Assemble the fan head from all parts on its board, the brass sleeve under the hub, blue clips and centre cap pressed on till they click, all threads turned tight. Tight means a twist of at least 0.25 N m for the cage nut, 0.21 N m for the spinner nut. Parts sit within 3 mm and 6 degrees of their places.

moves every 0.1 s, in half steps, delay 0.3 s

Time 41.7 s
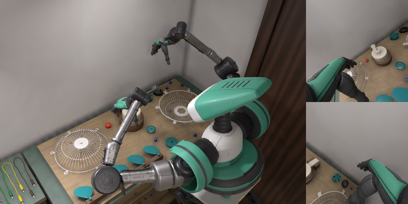C542 R517704563501600500432500574096t515488623i521606624m504606625r487607622l472604602e602706547 L480724474500600500568501426096t515512623i521394624m504394625r487393622l472396602e468713383

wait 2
Li501500500r500511501l500502501
Li502500500m501500500r500542494l502524507
Lm502500500r502564467l506554496
Li502500500r503552448l507562468
Lr502525453l504539454
hold
Ll500499483
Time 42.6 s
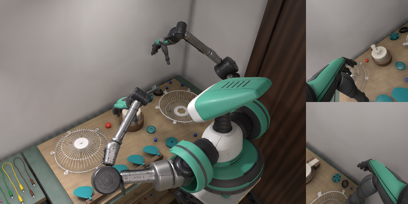C542 R517704563501600500432500574096t515488623i521606624m504606625r487607622l472604602e602706547 L480724474500600500568501426096t515512623i523395624m505394625r488436615l474421609e468713383

Lr500499497
Lr500500498l501501497
Ri501500500r500489501l500498501 Lr500499499l501500499
Ri502500500m501500500r500458494l502476507 Ll501500499
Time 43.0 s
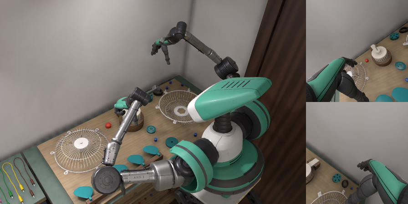C542 R517704563501600500432500574096t515488623i521606624m504606625r487607622l472604602e602706547 L480724474499600500568501426096t515512623i524395624m506394625r490460568l478461563e468713383

Rm502500500r502436467l506446496
Rm502500500r503448447l507438468
Ri501500500r502475456l504461454
Rl502488462
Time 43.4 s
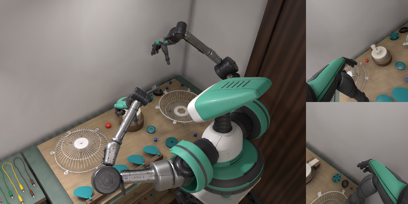C542 R517704563501600500432500574096t515488623i522605624m504606625r487591623l472598605e602706547 L480724474499600500568501426096t515512623i524395624m506394625r490460566l479461560e468713383

hold
Rr500501495l501500494
R507500505r500500498l500500498
R518500514r500500498
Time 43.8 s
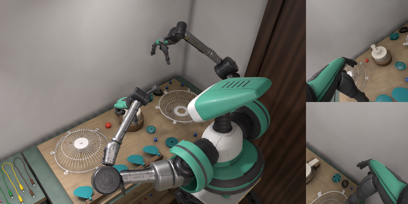C542 R517704563501600500432500574096t515488623i524605624m506606625r490539571l478539565e602706547 L480724474499600500568501426096t515512623i524395624m506394625r490460566l479461560e468713383

R530498524r500500498
R540498532r500500498
R538500530
R529500523r500501499
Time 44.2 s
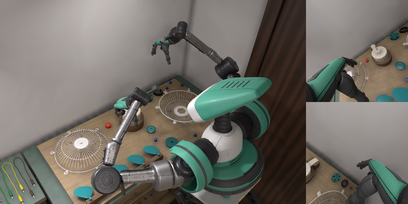C542 R519704565501600500432500574096t515488623i524605624m506606625r490539568l479539560e603707547 L480725474500600500568501426096t515512623i524395624m506394625r490460566l479461560e468713383

R515500513
R505498506
hold
R501498499
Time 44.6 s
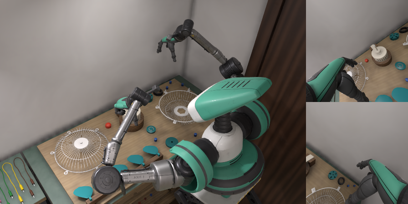C542 R526704571501600500432500574096t515488623i524605624m506606625r490540566l478539560e609708549 L480725474500600500568501426096t515512623i524395624m506394625r490460566l479461560e468713383

hold
R501498499
R501494499
R500486497e504484496 L500500500e503492494
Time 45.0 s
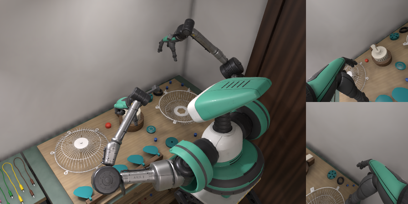C542 R527704571501600500432500574096t515488623i524605624m506606625r490540566l478539560e610708549 L480725474500600500568501426096t515512623i524395624m506394625r490460566l479461560e468713383

R500480497e507474493 Le505486490
R501476499e507470493 L501500499e508482485
R501476499e507472493 Le508482485
R500472500501500501500e506466492 Le508478485
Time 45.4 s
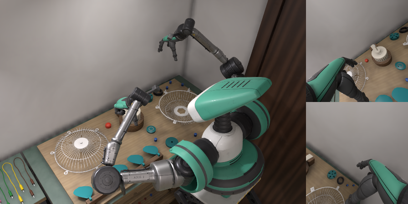C542 R527703571501600500432501574096t515488623i524605624m506606625r490540566l478539560e610707548 L480725474500600500568500426096t515512623i524395624m506394625r490460566l479461560e468713383

R500468500e508460490 L500502500e509474483
R500464500e506456489 Le509470483
R501460499e503456489 L501502499e509474486
R501462499e503456489 Le509474486
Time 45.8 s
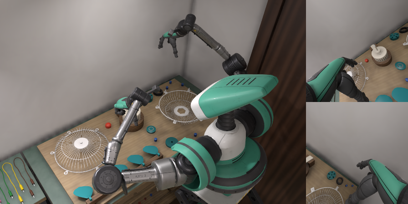C542 R527697571500600500432500574096t515488623i524605624m506606625r490540566l478539560e611699547 L480725474499600500568501426096t515512623i524395624m506394625r490460566l479461560e469709380

R500456500e505448487 L500500500e511466482
R500458500e505448487 Le511462482
R500458500e502450487 Le511464485
R500456500e501450489 Le509466489
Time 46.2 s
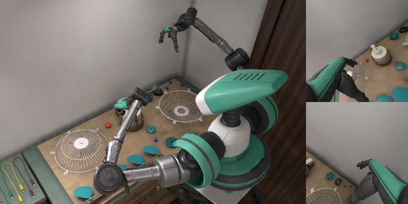C542 R528688571500600501432500574096t515488623i524605624m506606625r490540566l478539560e612690544 L480725474499600500568501426096t515512623i524395624m506394625r490460566l479461560e471703377

R499456501e503448489 L500500500e509466489
R499460501e503450489 Le509464489
R500460500e502454490 L501500499e508466490
R500462500e500458492 L500500497e506472492
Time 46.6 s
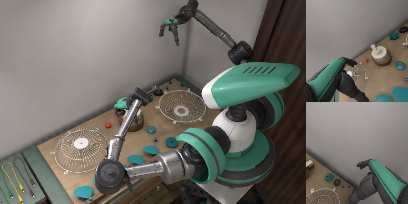C542 R528679571500600501432500574096t515488623i524605624m506606625r490540566l478539560e613679542 L480725474500600500568501426096t515512623i524395624m506394625r490460566l479461560e473695374

R500464500e500460492 Le507476493
R499468501e502460493 L500498500e506472495
R499472501e503462494 Le504468496
R500474500500500500500e503466494 Le504472496
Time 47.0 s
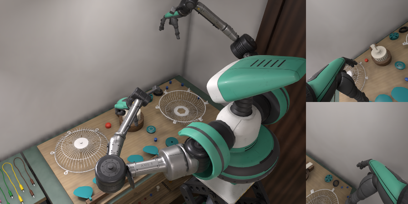C542 R527670571500600501432500574096t515488623i524605624m506606625r490540566l478539560e613669539 L480725474500600500568500426096t515512623i524395624m506394625r490460566l479461560e475688372

R500478500e502474496 L500498500e503480497
R500484500e500480497 Le503486497
R500488500e501486499
Re500492500
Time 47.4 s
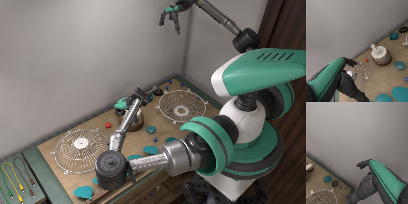C542 R527664571500600501432500574096t515488623i524605624m506606625r490540566l478539560e614661538 L480725474499600500568501426096t515512623i524395624m506394625r490460566l479461560e476682372

L501498499
hold
hold
hold
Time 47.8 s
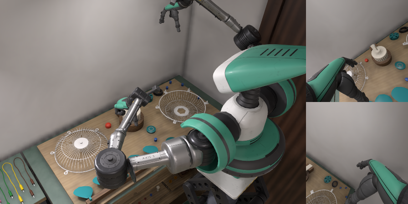C542 R527661571501600501432500574096t515488623i524605624m506606625r490540566l478539560e614657538 L480725474500600500568501426096t515512623i524395624m506394625r490460566l479461560e476679371

hold
R500498500 B501503499
B504513496
R499498499499500499500 B509528492
R489498494 B513540488
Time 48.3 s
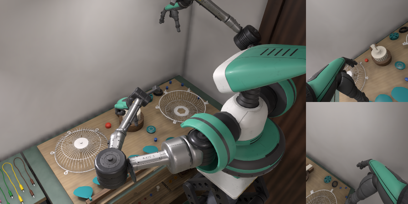C542 R527662571500600501432500574096t515488623i524605624m506606625r490540566l478539560e614658538 L480725474499600500568501426096t515512623i524395624m506394625r490460566l479461560e476679371

B515546487
B514543488
B510532491
B505515495
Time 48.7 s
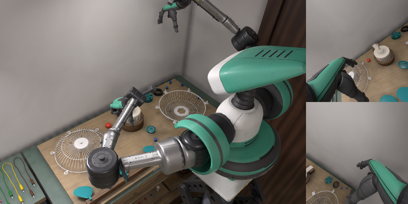C542 R523662569500600500434500575096t515488623i524605624m506606625r490540566l478539560e607657533 L473724472499600500566501425096t515512623i524395624m506394625r490460566l479461560e465679369

hold
hold
hold
hold
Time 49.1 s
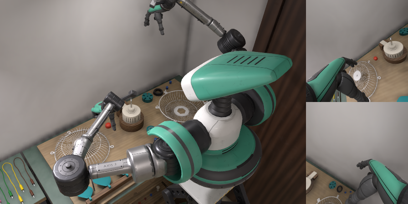C542 R508662563502600500436501577096t515488623i524605624m506606625r490540566l478539560e596657526 L457725468501600501564500423096t515512623i524395624m506394625r490460566l479461560e450679366

hold
hold
hold
hold
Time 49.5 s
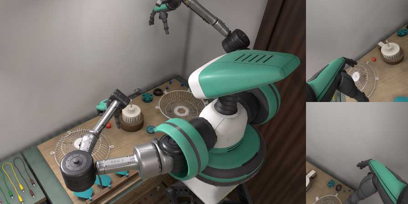C542 R513662565501600500436501577096t515488623i524605624m506606625r490540566l478539560e597657527 L461724470499600500564501423096t515512623i524395624m506394625r490460566l479461560e451679367

hold
hold
R494500497
R489504492496498504500
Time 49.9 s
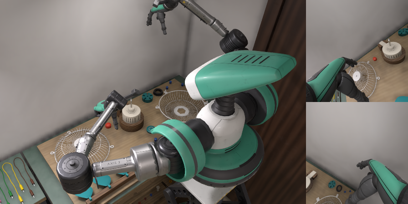C542 R511662564501600500436501577096t515488623i524605624m506606625r490540566l478539560e596657526 L460724469500600500564501423096t515512623i524395624m506394625r490460566l479461560e451679367

R482510487490498510500
R475516480484498516500e506510503
R466520472477496523500e506516506
R456522462470496527500e506522506
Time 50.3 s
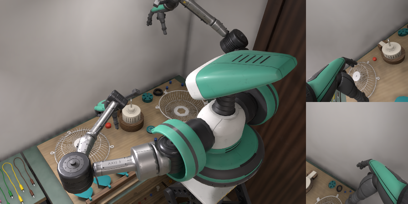C542 R510662564500600499436501577096t515488623i524605624m506606625r490540566l478539560e596658527 L460725469500600500564501423096t515512623i524395624m506394625r490460566l479461560e451679367

R449522452462498533500e507526507
R446520443455500537500e516530507
R446512438445502541500e514532508
R448506434432504542500e511538508
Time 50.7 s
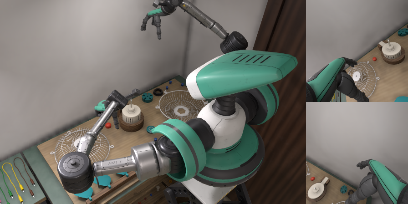C542 R503666557485597483434503575096t515488623i524605624m506606625r490540566l478539560e597661527 L460724469499600500564501423096t515512623i524395624m506394625r490460566l479461560e451679367

R452490432422506544500e516538507
R460480438411510541500e517544506
R469468449398514540500e524548504
R477456469388518538500e525546503
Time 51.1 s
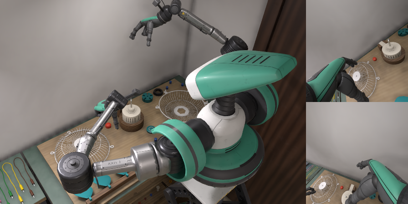C542 R490668543459575449433513573096t515488623i524605624m506606625r490540566l478539560e600668529 L460724469499600500564501423096t515512623i524395624m506394625r490460566l479461560e451679367

R487458493380520533500e524550501
R497458520371522530500e530548499
R506474551364524523500e528548497
R513496578357524518500e531548494
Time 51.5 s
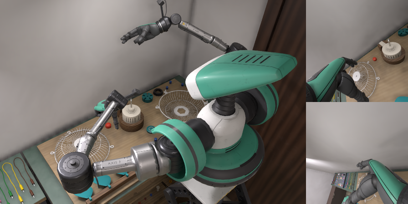C542 R481660531438511422432542560096t515488623i524605624m506606625r490540566l478539560e604677530 L460725469500600500564501423096t515512623i524395624m506394625r490460566l479461560e451679367

R521528598353526514500e537546492
R528566610350528511500e535544490
R534602610350530506500
R541640600352532501500
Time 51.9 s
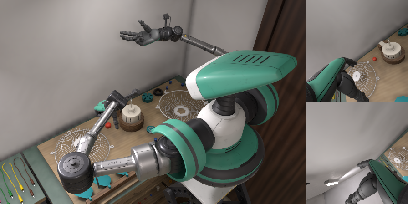C542 R482651541432437463428568515096t515488623i524605624m506606625r490540566l478539560e610687529 L460725469500600500564501423096t515512623i524395624m506394625r490460566l479461560e451679367

R549668578353534500500
R558682555359538497500
R565672534367542497500
R569650516377546496500
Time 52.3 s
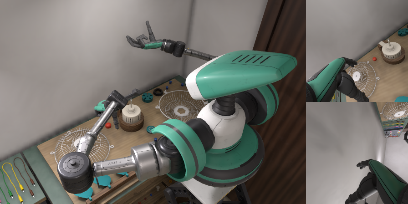C542 R489672568438443554422550462096t515488623i524605624m506606625r490540566l478539560e618695527 L460724469500600500564501423096t515512623i524395624m506394625r490460566l479461560e451679367

R569630496385546493500e518514490
R568602480394546493500e511514492
R561566476405544493500e504508496
R552528479418540494500e500502500
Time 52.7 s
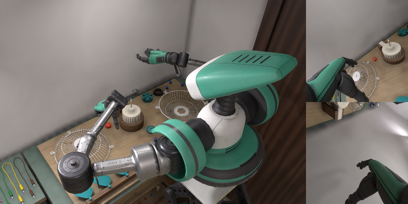C542 R504712578462522590409507460096t515488623i524605624m506606625r490540566l478539560e625701524 L460724469499600500564501423096t515512623i524395624m506394625r490460566l479461560e451679367

R547500479426534497500e496500501
R540486475435528497500e496500501
R533480470443522497500e496498501
R528478469451516499500e496500501
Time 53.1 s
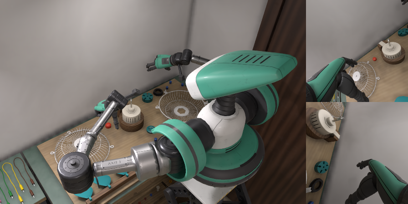C542 R518729572490579560401493492096t515488623i524605624m506606625r490540566l478539560e626703523 L460724469499600500564501423096t515512623i524395624m506394625r490460566l479461560e451679367

R525476469458512497500e496500501
R520480472466508497500e496500501
R514482477473506499500e496498501
R511486486482504499500e497500500
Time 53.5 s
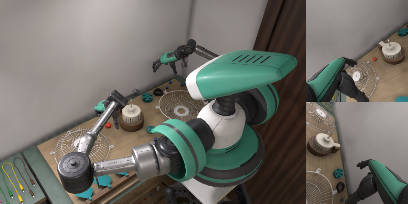C542 R526727565498597522401495512096t515488623i524605624m506606625r490540566l478539560e626702523 L460724469499600500564501423096t515512623i524395624m506394625r490460566l479461560e451679367

R508492492490502499500
hold
hold
hold
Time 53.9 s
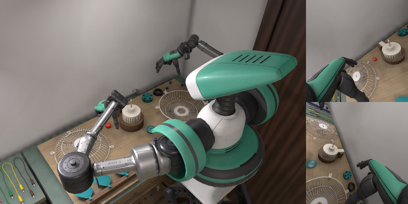C542 R530723559500600502402499518096t515488623i524605624m506606625r490540566l478539560e626702523 L460724469499600500564501423096t515512623i524395624m506394625r490460566l479461560e451679367

hold
hold
R499498499
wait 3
L513500510500508500500t500495501i500509501m500506500
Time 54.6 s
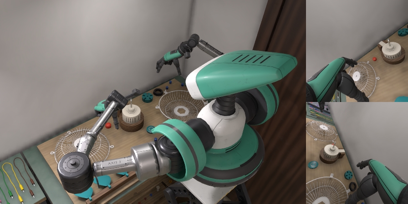C542 R530723558500600500402500518096t515488623i524605624m506606625r490540566l478539560e626702523 L460724469499600500564501423096t515512623i524395624m506394625r490460566l479461560e451679367

L527500524500516500500t500489501i500514501m500511500
L545500540500524500500t500489501i500514500m500512500
L557500548500530500500t500487500i500511500m500512500
L562500554500532500500t500489500i500505500m500511500
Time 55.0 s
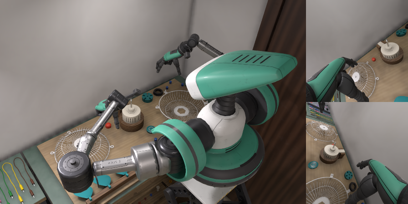C542 R530723558500600500402500518096t515488623i524605624m506606625r490540566l478539560e625702523 L462725470499600500561501421096t515510624i524400625m506397625r490460566l479461560e451679367

L564500555501534499500t500494500i500504500m500505500
L564500555501534499500i500501500m501500500e497500562
L561506552500534500500t500490500i500506500m500504500r500500499l500500499e499498561
L555516547500536500500t500498500i500501500m500503500r501500500l500500499
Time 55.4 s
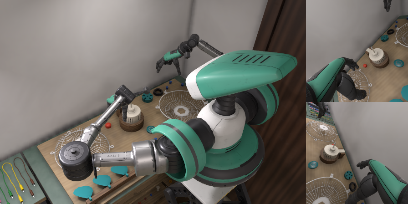C542 R530723558500600500402500518096t515488623i524605624m506606625r490540566l478539560e625702523 L474725481499600500542500409067t515494624i524413625m506412625r490460566l479461560e449680378

L549528544501536499500t500491500i500505500m500506500r500500499
L544540538501534499500t500503500i500498500m501500500r500500501l500500501
L538552533501534499500t500503500m500499500l500500501
L534562528501534499500
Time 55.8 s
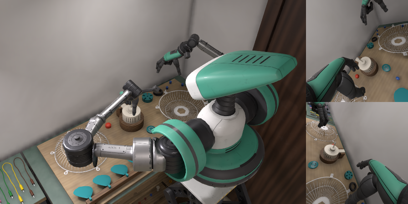C542 R530723558500600500402500518096t515488623i524605624m506606625r490540566l478539560e625703523 L486727492500600500517500401058t515489624i524417625m506415625r490460566l479461559e449681391

L531568525501534499500
L528574523501534501500r500500499e510526530
L528576523501534501500
L528576523501534499500
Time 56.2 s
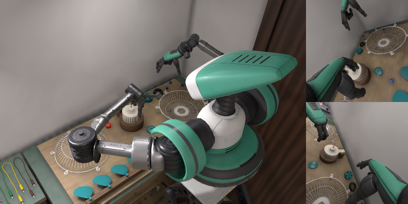C542 R530723558500600501402500518096t515488623i524605624m506606625r490540566l478539560e625703523 L494739499500600500491500400061t515491624i524415625m506415625r490460567l478461560e450686399

L527574524501534499500
L525576523500534500500
L528574523500534500500
L528572523503534500500
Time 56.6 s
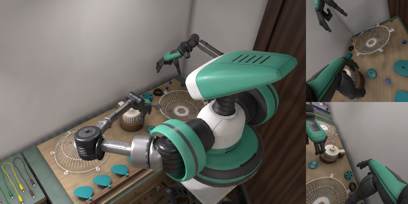C542 R530723558500600500402500518096t515488623i524605624m506606625r490540566l478539560e625703523 L501755504500600500466500406061t515491624i524415625m506415625r490460566l478461560e453692406

L524568521503532500500
L518554516501524501500e525524531
L513534510500516500500e518514521
L506516506500510500500
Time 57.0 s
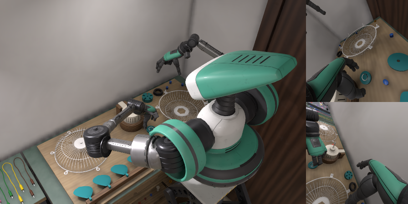C542 R530723558500600500402500518096t515488623i524605624m506606625r490540566l478539560e625703523 L507771509500600500444500417061t515491624i524415625m506415625r490460566l478461560e458700415

hold
hold
hold
hold
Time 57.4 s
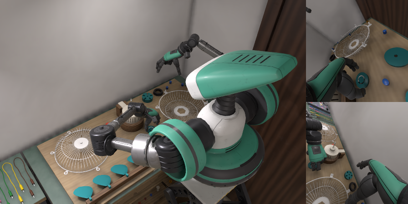C542 R530723558500600500402500518096t515488623i524605624m506606625r490540566l478539560e625702523 L509778511500600500435500424061t515491624i524415625m506415625r490460566l478461560e462704420

hold
L499498499
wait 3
L500502500
L500506497
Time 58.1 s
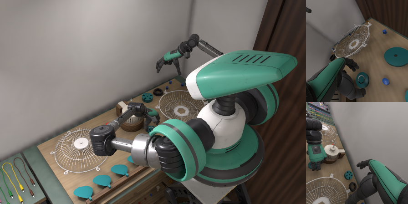C542 R530723558500600500402500518096t515488623i524605624m506606625r490540566l478539560e625702523 L509778511500600500435500424061t515491624i524415625m506415625r490460566l478461560e462704420

L500510497
L500510497
L500510500
L500510500
L500512500
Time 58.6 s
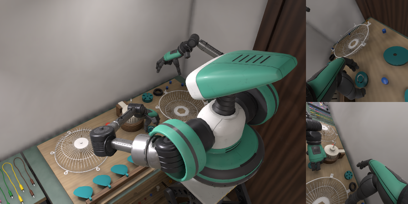C542 R530723558500600500402500518096t515488623i524605624m506606625r490540566l478539560e625702523 L508779511500600500435500424061t515491624i524415625m506415625r490460566l478461560e462705419

L499512499
L499510499
L500510500
L501508499
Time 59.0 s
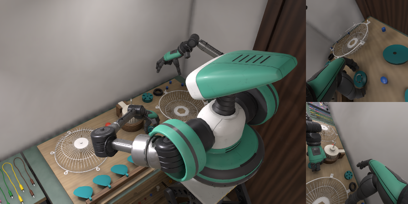C542 R530723558500600500402500518096t515488623i524605624m506606625r490540566l478539560e625702523 L508782511500600500435500424061t515491624i524415625m506415625r490460566l478461560e463706420

L499498499
L499498499
hold
hold
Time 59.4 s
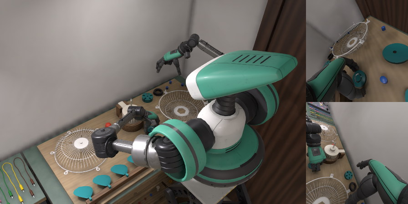C542 R530723558500600500402500518096t515488623i524605624m506606625r490540566l478539560e625702523 L508783511500600500435500424061t515491624i524415625m506415625r490460566l478461560e463707419

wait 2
Lt500497500i500503500m500503500
Lt500495500i500505500m500505500
Li500505500
Lt500495500i500505500m500505500
Lt500496500i500505500m500505500
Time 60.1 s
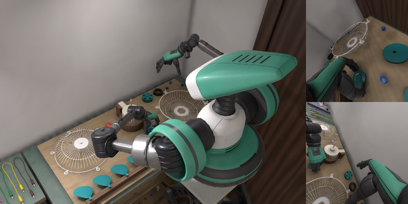C542 R530723558500600500402500518096t515488623i524605624m506606625r490540566l478539560e625702523 L508783511500600500435500424059t515490624i524416625m506415625r490460566l478461560e463707419

Lt500496500i500505500m500505500
Lt500501500i500501500m500505500
Li500499500m500502500
Lt500495500i500502500l500500499
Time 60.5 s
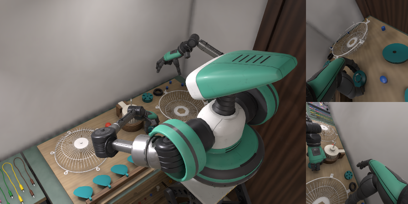C542 R530723558500600500402500518096t515488623i524605624m506606625r490540566l478539560e625702523 L508783511500600500435500424048t515485624i524422625m506421625r490460566l478461560e463707419

Lt500489499i500505499m500502499r500500497l501500497
Lt500489499m500503499
Lt501489499i499506500m500505499r500500497
Lt501490499i499506500r500500497l501500497
hold
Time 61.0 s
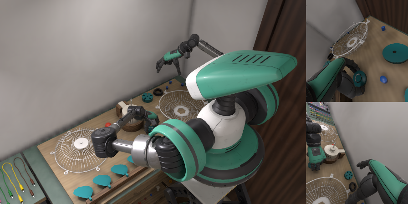C542 R530723558500600500402500518096t515488623i524605624m506606625r490540566l478539560e625702523 L508783511500600500435500424046t515485625i524423625m506423625r490460564l479461558e463707419

Lr500500497
Lr500500497l500500498
hold
Lr500499497l500500498
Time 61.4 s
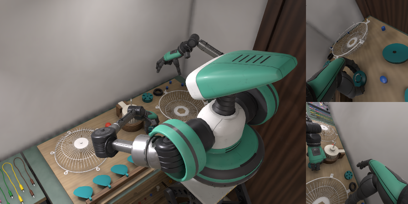C542 R530723558500600500402500518096t515488623i524605624m506606625r490540566l478539560e625702523 L508783511500600500435500424046t515484625i524424626m506423625r490460561l479461555e463707419

L501502499
hold
Lr499499499l500499499
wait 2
L499488499500498500500r500498499l500499499
L494470497500494500500
L483444494500488500500
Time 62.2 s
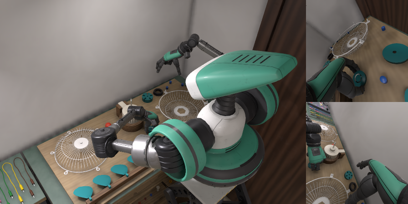C542 R530723558500600500402500518096t515488623i524605624m506606625r490540566l478539560e625702523 L508783511500600500435500424046t515484625i524424626m506423625r490459557l478460552e463707419

L475422489500482500500
L465408484500476500500
L462406482500474500500e467448462
L456410482500472500500e472450460
